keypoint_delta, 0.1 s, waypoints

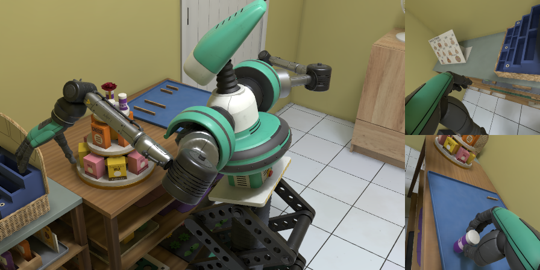R 170 918 1835, -17 98 -5, -94 -17 -30, 20, tips 16 30 124, 24 66 125, 6 65 124, -9 40 60, -20 39 54. L -379 664 959, 1 100 -1, 99 -1 16, 96, tips 15 12 123, 21 -106 124, 4 -106 125, -13 -107 122, -28 -104 102. Base. Camera 1753, 1 52 86, 100 -2 0

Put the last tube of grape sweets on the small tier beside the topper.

R471429477486497495514503503t501522492i498489497m500490496r500500497l500501498 L500501500498500499498499500
